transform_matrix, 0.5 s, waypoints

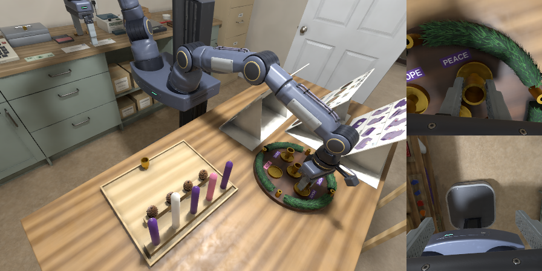R 373 -57 336, 0 0 -100, 0 -100 0, 110. L 103 830 57, 0 0 -100, 92 -40 0, 28. Base. Camera 667 812 643, -55 -46 -69, -70 71 9
right matrix: 1.000 0.000 -0.002 0.373 0.000 -1.000 -0.001 -0.057 -0.002 0.001 -1.000 0.336; gripper: 0.110
left matrix: 0.396 0.918 0.003 0.103 0.918 -0.396 -0.001 0.830 0.000 0.003 -1.000 0.057; gripper: 0.028
base: 0.000 0.000 0.000

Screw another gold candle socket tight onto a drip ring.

right matrix: 1.000 0.000 -0.001 0.373 0.000 -1.000 0.000 -0.058 -0.001 0.000 -1.000 0.336
left matrix: 0.997 0.077 0.001 0.102 0.077 -0.997 0.006 0.830 0.002 -0.006 -1.000 0.057; gripper: 0.024
